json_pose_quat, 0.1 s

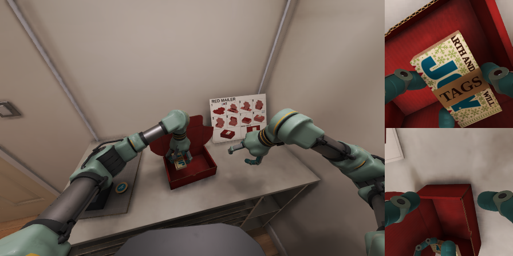R 460 -246 220, 43 17 -89, -82 49 -30, 69, tips 0 -42 146, 36 21 147, -37 21 147. L 534 11 111, -1 1 -100, -27 96 1, 56, tips 0 44 147, 25 -18 145, -26 -18 145. Base. Camera 113 -10 634, 79 -7 -62, -9 -100 0
{"right": {"position": [0.460, -0.246, 0.220], "rotation": [0.236, -0.504, 0.830, -0.038], "gripper": 0.069, "thumb": [0.000, -0.042, 0.146], "index": [0.036, 0.021, 0.147], "middle": [-0.037, 0.021, 0.147]}, "left": {"position": [0.534, 0.011, 0.111], "rotation": [0.004, 0.136, -0.991, -0.004], "gripper": 0.056, "thumb": [0.000, 0.044, 0.147], "index": [0.025, -0.018, 0.145], "middle": [-0.026, -0.018, 0.145]}, "base": [0.000, 0.000, 0.000]}

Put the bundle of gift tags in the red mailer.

{"right": {"position": [0.460, -0.245, 0.220], "rotation": [0.235, -0.504, 0.830, -0.039], "index": [0.037, 0.021, 0.146]}, "left": {"position": [0.537, 0.004, 0.106], "rotation": [0.001, 0.136, -0.991, -0.001], "gripper": 0.041, "thumb": [0.000, 0.030, 0.144], "index": [0.021, -0.008, 0.143], "middle": [-0.023, -0.009, 0.144]}}
